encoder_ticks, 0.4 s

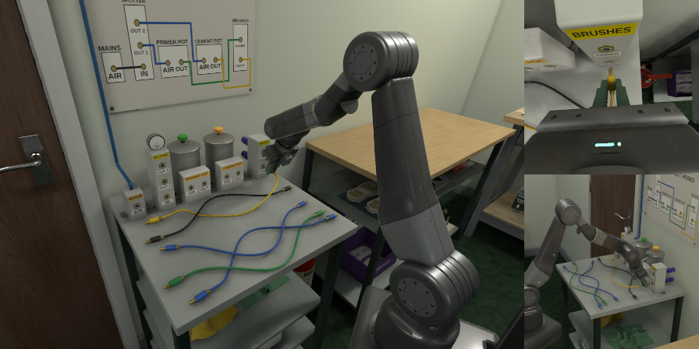R joints 28 37 82 2 33 -4, 571 -339 898, 41 -20 -89, -43 -90 0, 14. Torso joints 367. Camera 178 518 1398, 39 -78 -48, -88 -46 4
2365,2471,2985,2069,2428,2006,14,367

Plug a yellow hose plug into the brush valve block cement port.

2363,2496,2946,2064,2436,2011,0,367
